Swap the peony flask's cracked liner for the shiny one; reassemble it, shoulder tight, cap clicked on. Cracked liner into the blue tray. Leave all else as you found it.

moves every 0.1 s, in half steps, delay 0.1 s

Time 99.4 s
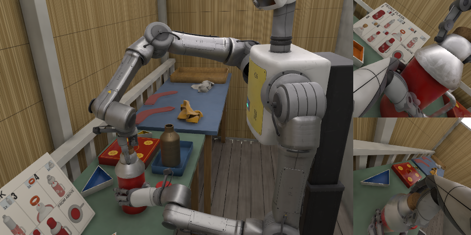C523 R447633479502600501513499599054t512513634i526583635m507584636r489547560e478538515 L446669478459531586590499544102t509511632i525388635m507397636r489396631e567660406

R502502501500604500500t501538491 Lt495466502
R502504501497602501500t501538491 Lt494466502
R501504503497602501500t501538491 Lt494466502
R501502503500604500500t501537491 Lt494466502
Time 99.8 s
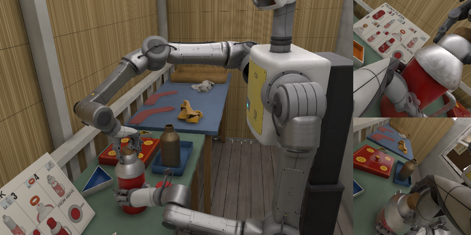C523 R447633479502600499570499571054t513514634i526584635m507585636r489547560e476547518 L446669478459531586590499544102t509511632i525388635m507397636r489396631e567660406

R501502503500604500500t501537491e490534556 Lt494467502
R501504503497604501500t501537491 Lt494467502
R501502503497604501500t501537491 Lt494467502
R501502503498604499500t501537491 Lt494467502
